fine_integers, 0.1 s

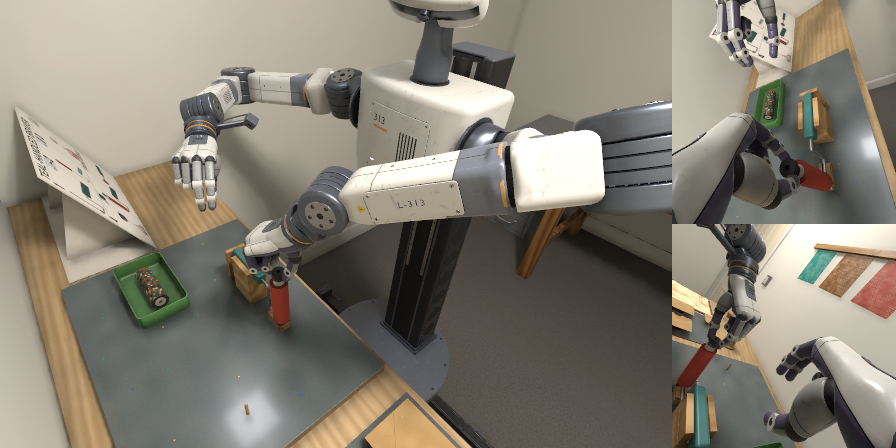R 502 -120 230, 29 50 -82, 41 71 57, 46, tips 15 16 125, 24 77 126, 7 77 126, -10 40 66, -22 39 59. L 471 63 173, 0 0 -100, -42 91 0, 8, tips 15 -31 124, 16 -63 125, 7 -45 68, -10 -42 61, -22 -40 55. Base. Camera 705 472 647, -52 -59 -62, -77 64 4
50154,-12045,22953,7418,27586,8692,4565,1479,1645,12457,2361,7698,12555,668,7720,12569,-1009,4048,6598,-2162,3937,5929,47125,6257,17314,6748,-30652,13,791,1541,-3101,12391,1567,-6300,12494,686,-4485,6811,-995,-4163,6100,-2170,-4047,5518,0,0,0

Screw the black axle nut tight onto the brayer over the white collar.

50149,-12063,22961,7419,27586,8692,4575,1487,1628,12451,2357,7690,12555,671,7723,12570,-1013,4052,6549,-2136,3926,5843,47123,6250,17315,6753,-30651,15,0,1354,-4504,12070,1779,-4949,12089,682,-4492,6833,-998,-4162,6106,-2105,-4048,5574,0,-10,0
